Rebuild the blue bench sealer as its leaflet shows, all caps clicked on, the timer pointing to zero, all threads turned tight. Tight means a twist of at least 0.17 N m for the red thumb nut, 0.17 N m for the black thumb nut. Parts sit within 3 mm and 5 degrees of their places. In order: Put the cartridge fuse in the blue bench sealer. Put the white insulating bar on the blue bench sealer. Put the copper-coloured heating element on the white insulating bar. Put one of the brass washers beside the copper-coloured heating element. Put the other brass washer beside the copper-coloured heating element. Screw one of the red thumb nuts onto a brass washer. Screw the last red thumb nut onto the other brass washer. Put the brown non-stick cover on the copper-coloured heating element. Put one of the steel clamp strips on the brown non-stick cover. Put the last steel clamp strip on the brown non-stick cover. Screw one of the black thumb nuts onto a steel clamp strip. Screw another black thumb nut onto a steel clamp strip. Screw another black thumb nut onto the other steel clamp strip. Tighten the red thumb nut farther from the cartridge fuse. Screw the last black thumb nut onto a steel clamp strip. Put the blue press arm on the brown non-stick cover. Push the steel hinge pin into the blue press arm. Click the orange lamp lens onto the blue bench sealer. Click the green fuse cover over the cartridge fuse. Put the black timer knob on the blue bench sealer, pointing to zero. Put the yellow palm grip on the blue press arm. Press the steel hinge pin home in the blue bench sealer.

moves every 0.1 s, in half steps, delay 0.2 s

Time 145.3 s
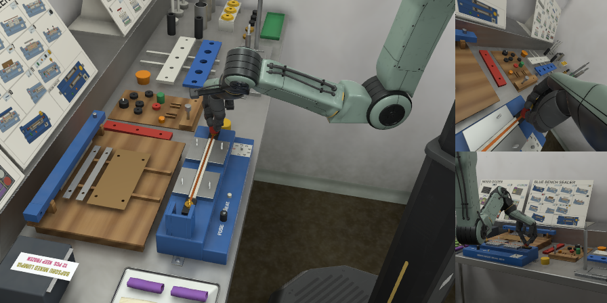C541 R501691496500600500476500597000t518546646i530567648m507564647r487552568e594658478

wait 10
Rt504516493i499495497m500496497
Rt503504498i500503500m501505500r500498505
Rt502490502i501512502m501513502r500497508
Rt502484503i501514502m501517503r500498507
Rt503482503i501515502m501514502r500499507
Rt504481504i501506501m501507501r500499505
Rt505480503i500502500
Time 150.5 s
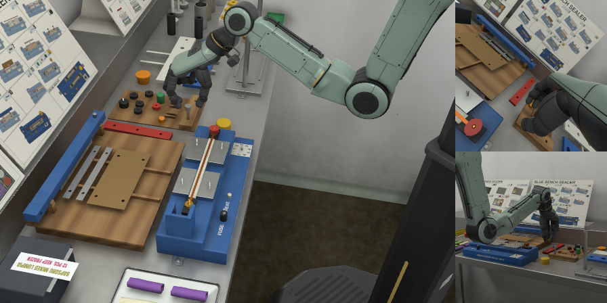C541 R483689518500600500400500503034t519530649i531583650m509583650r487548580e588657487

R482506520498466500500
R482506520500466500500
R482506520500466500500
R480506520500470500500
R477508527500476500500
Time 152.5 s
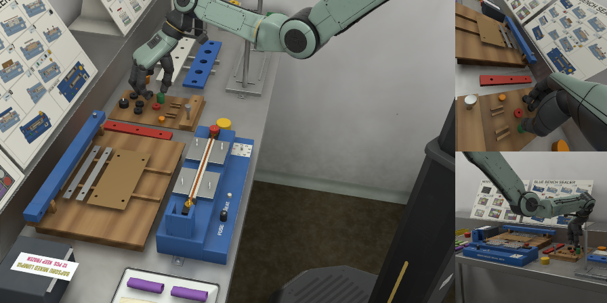C541 R458700546500600500412500452034t519530649i531583650m509583650r487548580e552637516

R505532491
R504526496
R500518500
R500510500
hold
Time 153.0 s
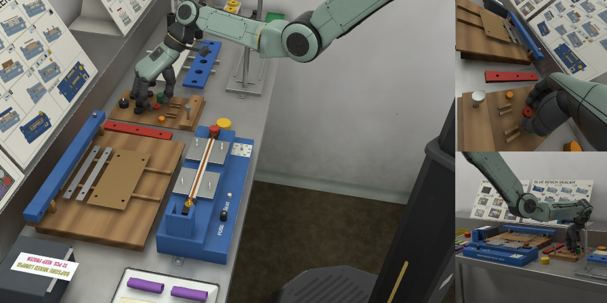C541 R459708543500600500412500452034t519530649i531583650m509583650r487548580e553638514

hold
hold
Rt500503500i500496500m500496500
Rt500505500i500495500m500495500
Ri500495500m500495500
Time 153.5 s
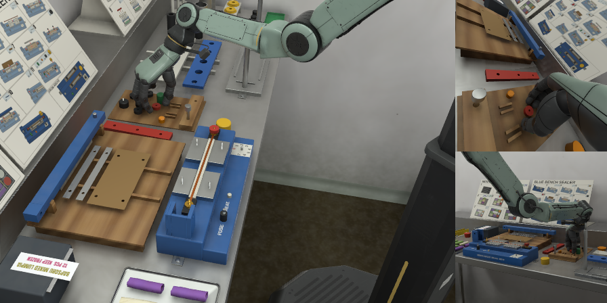C541 R459709543500600500412500452034t519530649i531583650m509583650r487548580e553638514

Rt500506500i500495500m500495500
Rt500505500i500495500m500495500
Rt500506500i500495500m500495500
Rt500507500i500494500m500495500
R498502500t500508499i500494500m500495500
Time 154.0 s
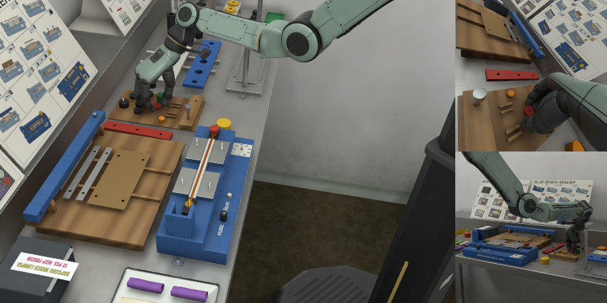C541 R459709543500600500412500452023t519534649i531575650m508576650r487548580e553638514

Rt501506498i500498499m500499499
Rt501512497i499497498m499497498r500501498
Rt502517495i499494497m499494497r500500496
Rt502519495i498492498m499493497
R500496500m500492497r500500496
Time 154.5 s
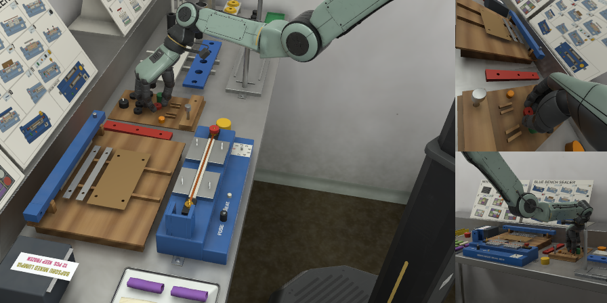C541 R459709543500600500412500452018t519535650i531572650m509573650r487548580e553638514

R500486500i498492497r500500497
R500478500t501516495i499491497r500500497
R500472498r500501497
R503462488500502500500
R507450473r500501497
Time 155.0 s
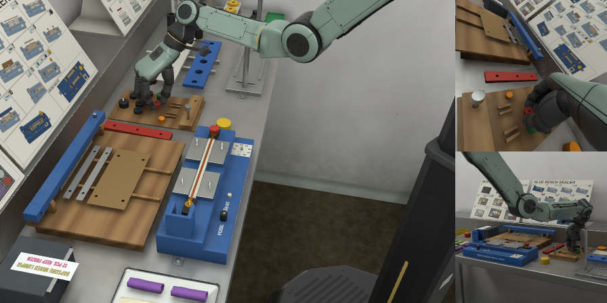C541 R459707543500600500412500452016t519538649i531572650m508573650r487548574e554639514

R515448452500502500500
R520452429500504500500t502516495r500501497
R524458413498504498500
R527466402498504498500
R529474398500504498500t503516495r500502499
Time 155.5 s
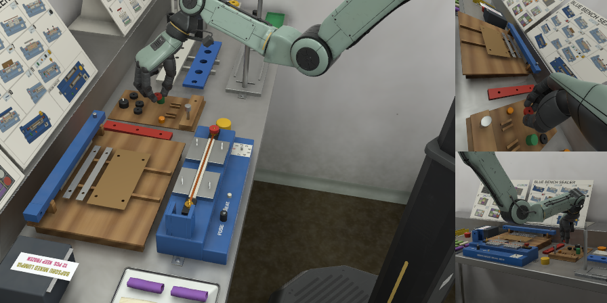C541 R462694533499600501411500454015t518538649i531572650m508573650r487550569e560645507

R529480398500504498500
R528482396498504500500
R530486396498504500500
R531490398498504498500
R529492398498504498500
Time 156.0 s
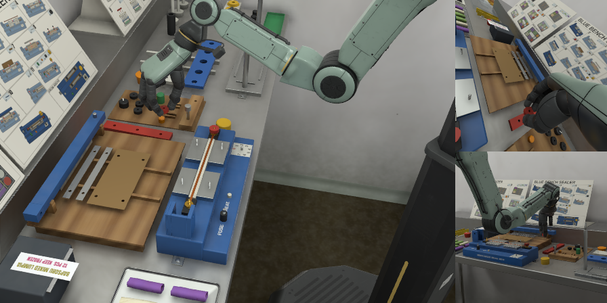C541 R469687505500600501409500458015t519538649i531572650m508573650r487552567e572653492

R528494396500504500500
R528496396500504500500
R528498396498504500500
R529500398498504500500
R529502398498504500500
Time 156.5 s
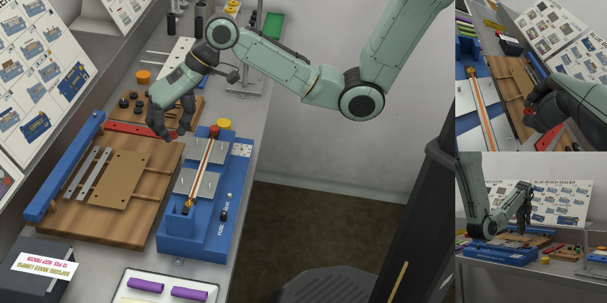C541 R477684476500600501408500462015t519538649i531572650m508573650r487552567e583657482

R530504396
R529504400498502500500
R526506406498504500500
R523508419498504498500
R519510439
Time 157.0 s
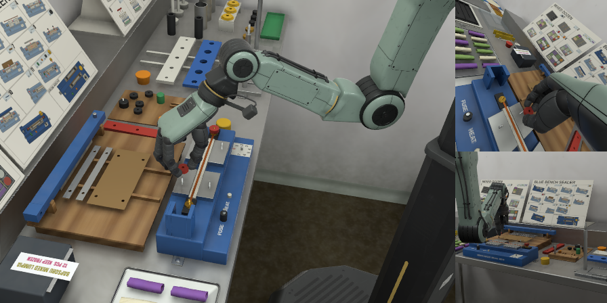C541 R485685448500600500406500465015t519538649i531572650m508573650r487552567e591658477

R512506460500502500500
R504502483
R500500498498500500500
R500500502
hold
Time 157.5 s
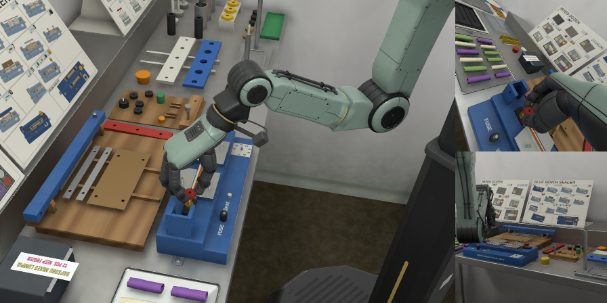C541 R489687433500600501405500468015t519538649i531572650m508573650r487552567e592658475

R500504500
R498510500
R498514500
R500512500
R500508500
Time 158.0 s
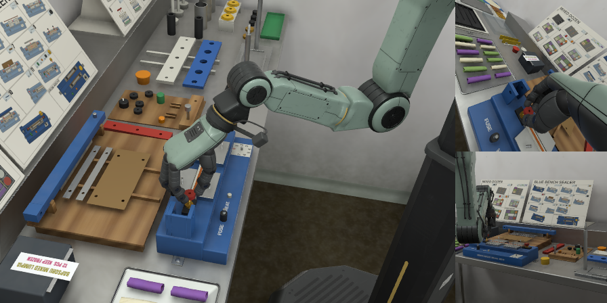C541 R489687433500600500405500468015t519538649i531572650m508573650r487552567e592658475

hold
hold
hold
R500504500
R500508500
R500510502t503516496i498491497m499491496
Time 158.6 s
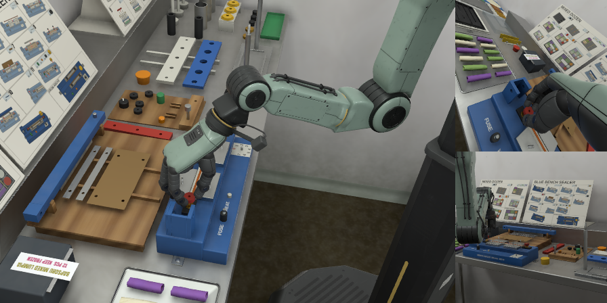C541 R488690433500600500405500468015t519538649i531572650m508573650r487552567e592658475

R500508502500504500500
R500504500500526500500
R502502500500550500500
R502502500500560500500
R500502500502562500500
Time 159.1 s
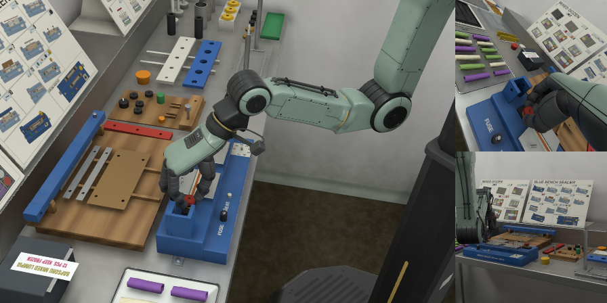C541 R488691433500600500403500476015t519537649i531572650m508572649r487552567e593658475

R500502500502546500500
hold
R500502502500504500500
hold
hold
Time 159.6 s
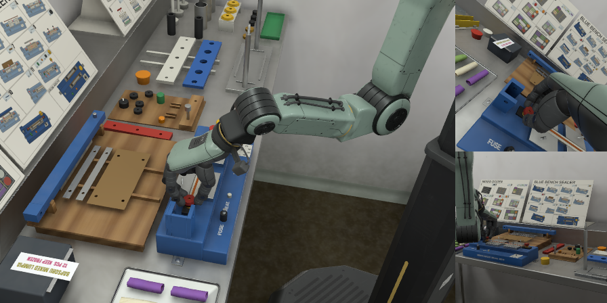C541 R488692433500600500402500519015t519538649i531571650m508572649r487552567e591658472

R477500489t502514496m500493497
R455500479t501506499i499496499m500497499
R442498484t501503500i501504501m500502501
R440498501t501507499m500505502
R454500523t497506498i501506501
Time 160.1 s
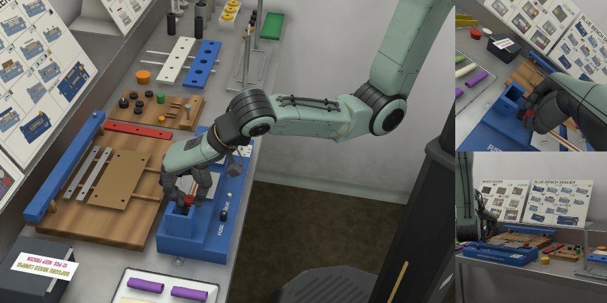C541 R485692431501600500402501520017t518530650i530565648m508568648r487552567e587657470

R478500537t498501499i500504500m500503500r500500501
R507496540t499496499i500506500m500506500r500498505
R528496531t500493500i500509500m500509500r500499506
R536500514t500493500i500509500m500509500r500499506
R538502496r500499506
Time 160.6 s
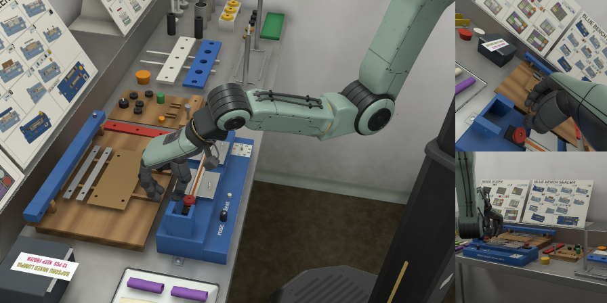C541 R477692437500600499402500520020t520535649i531575650m508574649r487552569e583656470

R532502476r500498505
R522500463t502494501r500498504
R501500458t505494501r500499503
R477500460t507498500
R459500478t507502500
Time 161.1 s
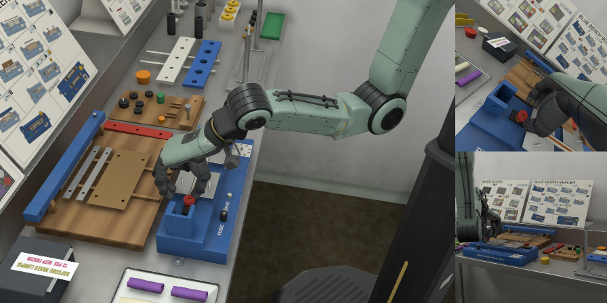C541 R485691436500600500402500519036t514529648i531583650m508583649r487549578e590658472

R452500501t505506499
R462500522500500500500t502508499
R480498537t499508499
R503498540t496506500
R524500533t495502500
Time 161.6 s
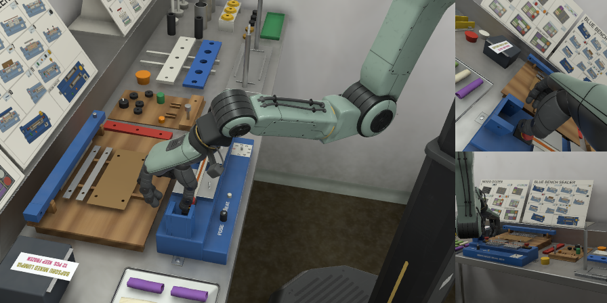C541 R478692431500600500402500519041t524524649i531583650m508583649r487549580e582656468

R536500516t495499500
R542502495
R533502476t498494501
R520502463t500492502
R497500458t503492502
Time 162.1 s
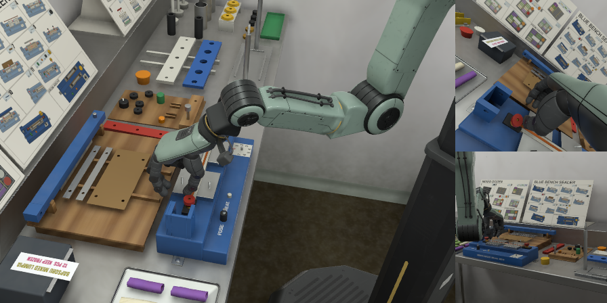C541 R483691439500600500402500519029t518536647i531584650m508583649r487549580e589657472

R476500463t506496501
R459500478t508501500
R452500499t508506500
R460498521t504511499
R476498537t499512499
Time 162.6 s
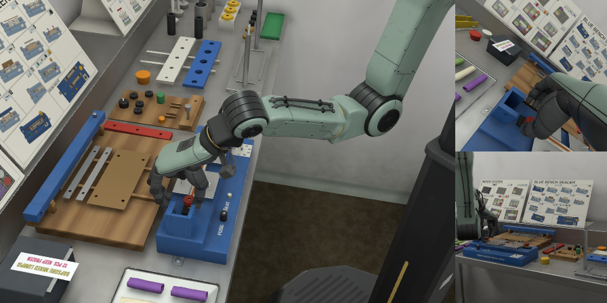C541 R482692431500600500402500519046t519519650i531584650m508583649r487549580e585656469

R501498542t495510499
R522498536t493506499
R538500516t494501500
R542500495t496499500
R532502476t498496500
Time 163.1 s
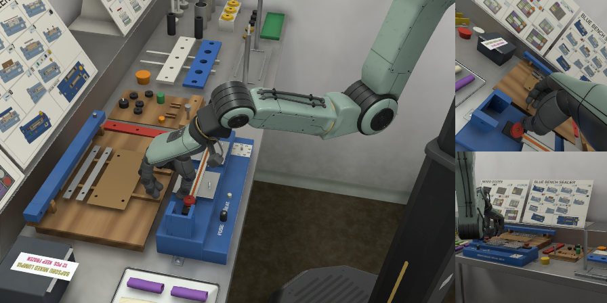C541 R478692438500600500402500519031t522533648i531584650m508583649r487549580e585657471

R518502464t500494501
R497500458t504493501
R476500463t508495501
R459500476t511500501
R451500498t510507500
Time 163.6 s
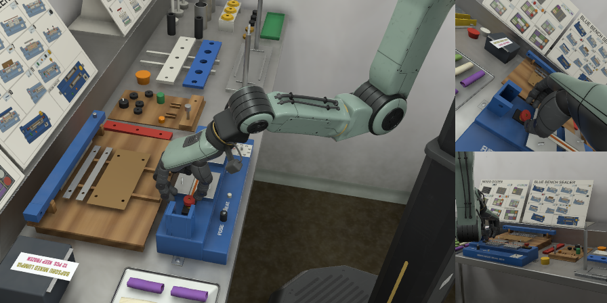C541 R485692434500600500402500519038t511527648i531584650m508583649r487549580e589657471

R458498521t505511499
R476498537t501511499
R501498542t497508499
R522498534t496502500
R536500516t495498500
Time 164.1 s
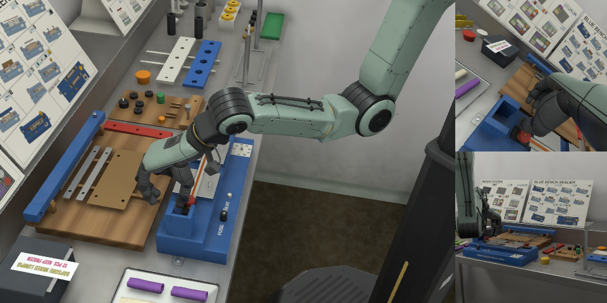C541 R476692434500600500402500519035t525529649i531584650m508583649r487549580e582656469

R542500495t496496500
R533502476t498493501
R522502465t500491501
R511502471t504492502
Rt506495501
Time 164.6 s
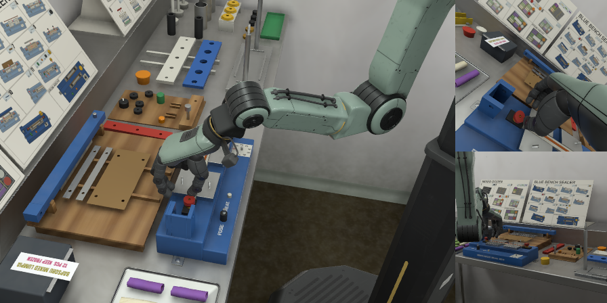C541 R484691437500600500402500519030t515534647i531584650m508583649r487549580e589658472

Rt505498501
Rt502502500
R498498500t500503500
R488498487t499504499
R475500475
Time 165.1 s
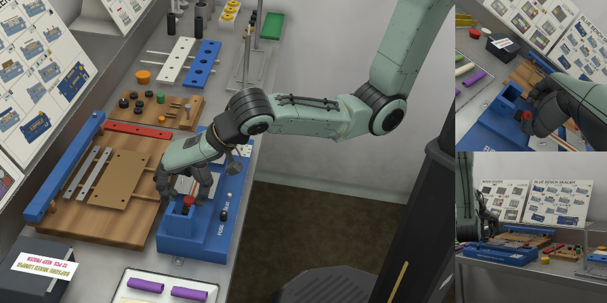C541 R486692433500600500402500519039t520525649i531584650m508583649r487549580e589657471

R462500482t501506499
R454500501t502509499
R461498525t500511499
R478498541t498509499
R505500542t497504499
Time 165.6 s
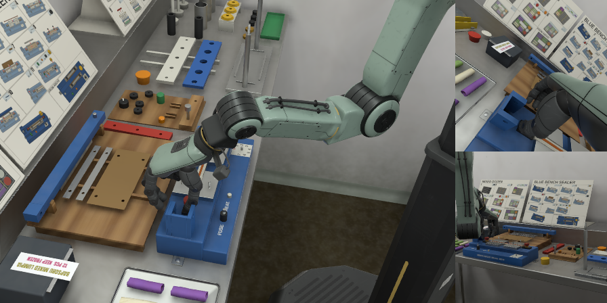C541 R479692430500600500402500519040t522525649i531584650m508583649r487549580e583656468

R526500531t499498500
R536498514t499496500
R540500495t500496501
R532502476t501496501
R520502463t502494501
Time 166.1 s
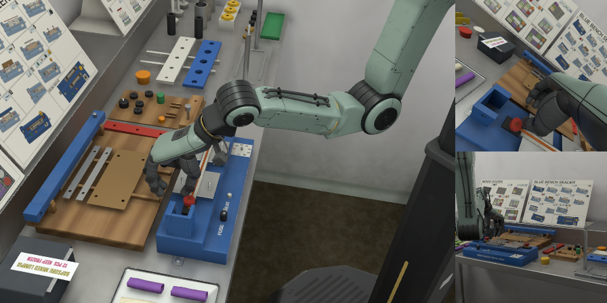C541 R481691439500600500402500519032t519532648i531584650m508583649r487549580e587657472

R499502460t505494501
R478502462t507498501
R459500478t508502501
R452500501t506506500
R462500522t503508499
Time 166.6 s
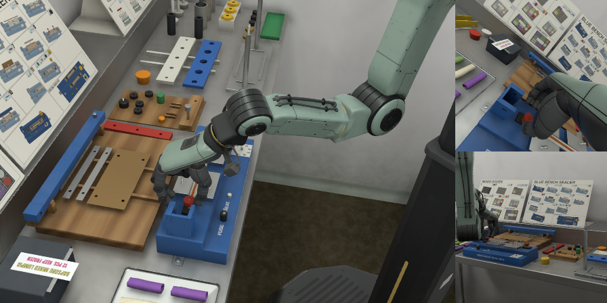C541 R485692432500600500402500519041t516523649i531584650m508583649r487549580e587657470

R478500537t499508499
R503498540t496506499
R524498533t495503499
R536500516t495499500
R542502497t495495501
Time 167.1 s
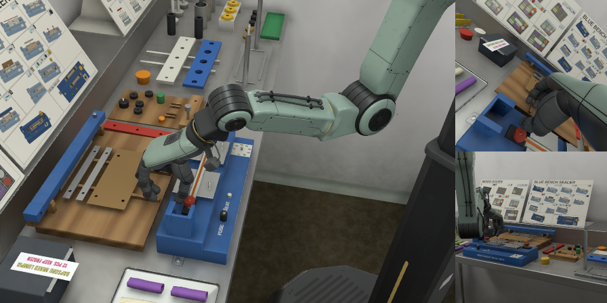C541 R476692435500600500402500519035t524530649i531584650m508583649r487549580e583656470

R536502478t497492501
R522502463t500490502
R503502459t503489502
R484502462t508491502
R469504471t511495502
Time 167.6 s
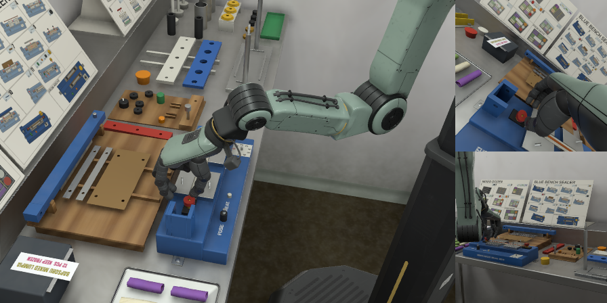C541 R485691437500600500402500519030t514535647i531584650m508583649r487549580e589657472

R460502486t512502501
R461500509t508508500
R471500525t503509499
R486498534t500507499
R502498536t496506499
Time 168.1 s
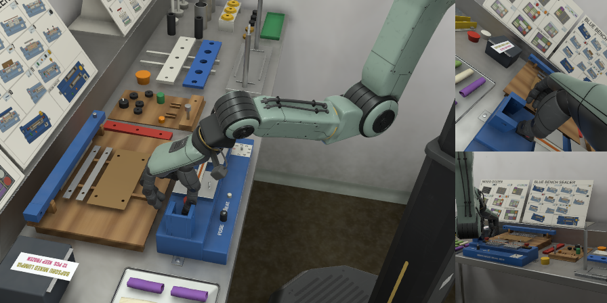C541 R479692430500600500402500519044t523520650i531584650m508583649r487549580e583656468

R518500532t490508499
R529500529
R537500522t481504500
R541502503t482493501
R536502478t485486502
